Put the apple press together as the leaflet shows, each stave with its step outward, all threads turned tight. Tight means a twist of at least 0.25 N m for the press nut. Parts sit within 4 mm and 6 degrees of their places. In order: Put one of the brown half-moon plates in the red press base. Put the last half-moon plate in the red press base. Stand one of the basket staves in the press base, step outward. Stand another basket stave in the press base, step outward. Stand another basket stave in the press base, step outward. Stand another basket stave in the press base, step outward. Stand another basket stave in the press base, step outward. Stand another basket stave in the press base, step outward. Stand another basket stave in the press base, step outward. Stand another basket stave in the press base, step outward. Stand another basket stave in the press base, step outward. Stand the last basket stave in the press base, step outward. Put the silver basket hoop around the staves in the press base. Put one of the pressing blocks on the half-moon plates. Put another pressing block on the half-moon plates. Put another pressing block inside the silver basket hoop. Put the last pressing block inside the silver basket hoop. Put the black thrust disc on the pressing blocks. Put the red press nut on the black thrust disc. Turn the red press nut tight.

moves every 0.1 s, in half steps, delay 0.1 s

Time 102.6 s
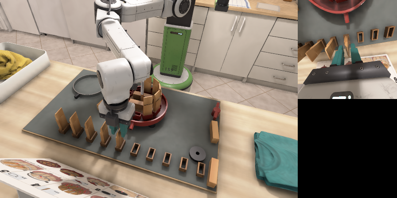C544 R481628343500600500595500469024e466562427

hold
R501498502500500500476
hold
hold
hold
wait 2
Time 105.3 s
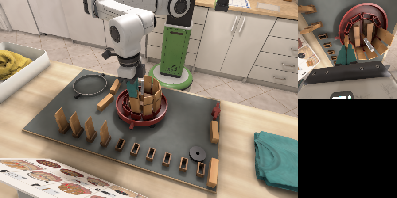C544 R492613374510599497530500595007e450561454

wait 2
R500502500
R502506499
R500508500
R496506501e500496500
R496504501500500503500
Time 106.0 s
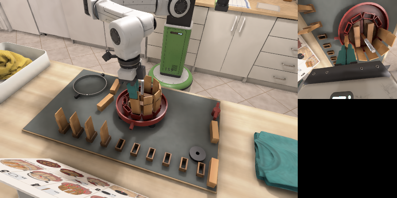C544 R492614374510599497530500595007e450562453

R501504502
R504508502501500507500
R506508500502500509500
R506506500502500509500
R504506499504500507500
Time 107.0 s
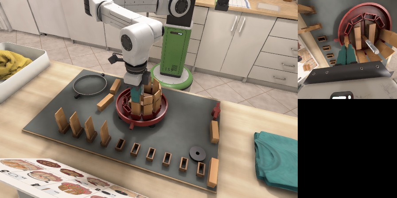C544 R493618373501600499530501595007e452560449

R501510502
R501508502
hold
hold
R501502502500500500517
hold
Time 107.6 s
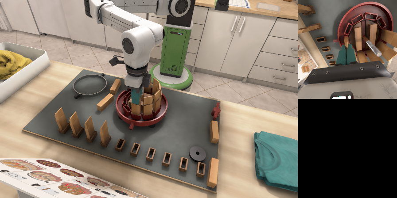C544 R494620373500600499530501595007e452561449

hold
hold
hold
hold
hold
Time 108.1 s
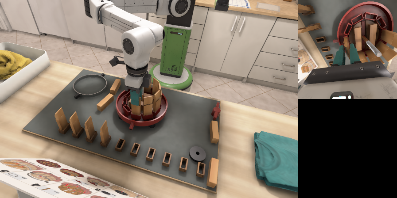C544 R494621374500600499530501595023e452561449

hold
R500494500
R500476500
R500452500
R497420500500502500500e506450500
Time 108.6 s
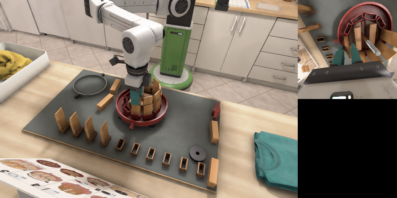C544 R494618373500600499530501595024e452559449

R492400494500512500500e510436499
R476408478502540499500e515440493
R461436460502568499500e519456482
R449470449500586500500e518474477
R445498447500592500500e517490473
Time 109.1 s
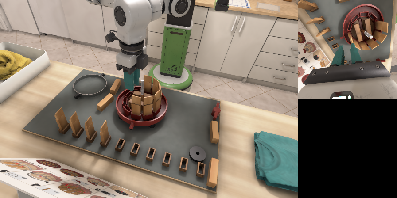C544 R489598369500600500554500584024e455547448

R445512447500594500500e517498470
R445516447500594500500e519502466
R445522447500594500500e520506465
R446534448498590501500
R453564453498578501500
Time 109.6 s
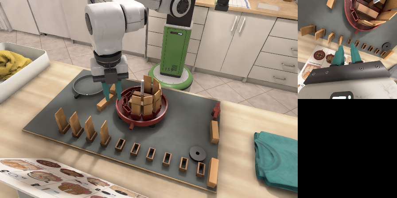C544 R475601355501600501599499515024e459546439

R463592466500562500500
R479602481500536500500e503552482
R493592495e498542494
R500566500
R501542502
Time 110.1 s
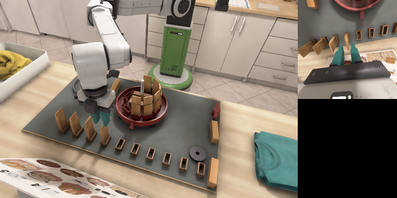C544 R467622347501600500595500469024e462557433

R501520502
R500510500
R500504500
hold
hold
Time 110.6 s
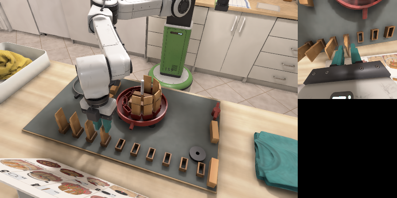C544 R467628347500600500595500470024e461561433

R500498500500500500476
hold
hold
hold
hold
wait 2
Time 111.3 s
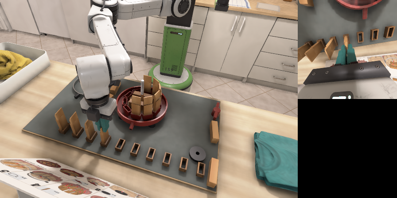C544 R467628347500600500595500470008e461561433

hold
hold
R500488500
R500468500
R502438506500496500500
R507412515500488500500e496448517
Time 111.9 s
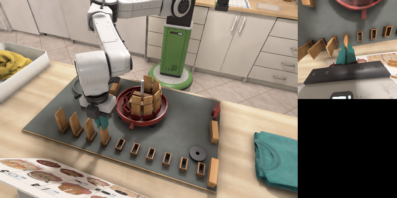C544 R467624347500600500595500470007e461560433

R519416541496468501500
R535440570488444502500
R546468595487424500500e447482602
R555486606487414497500e451496606
R553502604492418496500e461510593
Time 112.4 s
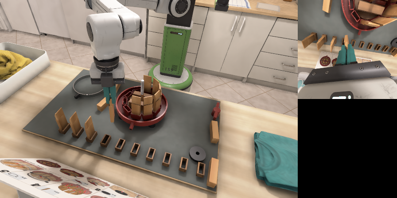C544 R475608363500600492599501515007e454550448

R547514591497428497500e471516574
R534518565500446500500
R521522537502468499500
R510520518502486499500
R504514507
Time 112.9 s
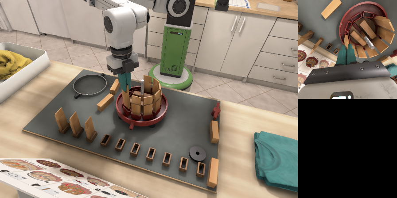C544 R484612381506599492581500559007e447553465

hold
R500502500
hold
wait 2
R500500497
hold
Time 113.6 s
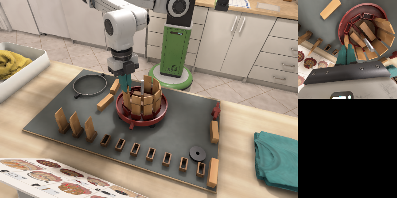C544 R484613381506599492580500560007e446554465

R500502497500502500500
R500506497
R500508500
R497506505
R497504505
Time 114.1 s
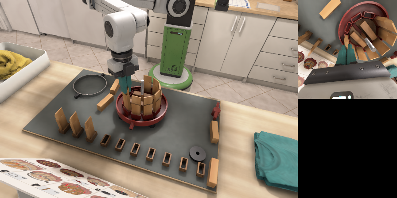C544 R484614381506599492581500559007e446555465

R500506500503500503500
R503508497505500506500
R503508497508500506500
R503506497507500505500
R505508496507500505500
